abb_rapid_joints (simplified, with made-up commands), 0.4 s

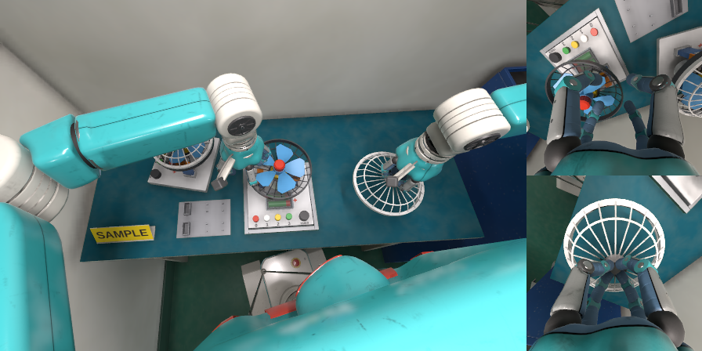R joints 55 68 -66 142 74 -87 109, 280 -246 181, 0 0 -100, 91 -42 0, 8, tips 0 -10 122, 12 0 122, 0 12 122, -10 0 122. L joints 79 34 -77 105 82 -85 -1, 397 73 194, 1 0 -100, -7 100 0, 49, tips 0 31 123, 30 0 123, 0 -31 123, -30 0 123. Torso joints 519. Base. Camera 168 91 694, 37 -9 -93, -29 -96 -2
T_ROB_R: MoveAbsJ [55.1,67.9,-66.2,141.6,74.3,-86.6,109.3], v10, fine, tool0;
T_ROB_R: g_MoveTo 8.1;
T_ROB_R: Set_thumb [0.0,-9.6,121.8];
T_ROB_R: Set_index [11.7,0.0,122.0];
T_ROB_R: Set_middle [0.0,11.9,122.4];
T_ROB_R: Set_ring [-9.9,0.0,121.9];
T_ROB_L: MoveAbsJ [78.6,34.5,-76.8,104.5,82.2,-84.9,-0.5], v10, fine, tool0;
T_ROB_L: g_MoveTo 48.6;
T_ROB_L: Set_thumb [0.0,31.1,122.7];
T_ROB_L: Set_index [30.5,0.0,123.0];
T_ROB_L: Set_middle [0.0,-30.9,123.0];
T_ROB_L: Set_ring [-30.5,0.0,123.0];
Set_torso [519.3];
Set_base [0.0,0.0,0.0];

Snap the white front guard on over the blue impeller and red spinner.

T_ROB_R: MoveAbsJ [68.4,47.5,-65.5,127.7,81.7,-94.3,109.5], v300, fine, tool0;
T_ROB_R: g_MoveTo 0.0;
T_ROB_R: Set_thumb [0.0,16.2,101.0];
T_ROB_R: Set_index [-25.3,1.0,87.0];
T_ROB_R: Set_middle [1.0,-26.1,86.5];
T_ROB_R: Set_ring [25.1,1.0,88.9];
T_ROB_L: MoveAbsJ [75.3,53.5,-74.9,114.7,84.9,-83.5,-0.2], v300, fine, tool0;
T_ROB_L: g_MoveTo 48.9;
T_ROB_L: Set_thumb [0.0,31.2,122.7];
T_ROB_L: Set_index [30.7,0.0,122.9];
T_ROB_L: Set_middle [0.0,-31.2,123.0];
T_ROB_L: Set_ring [-30.7,0.0,123.0];
Set_torso [520.1];
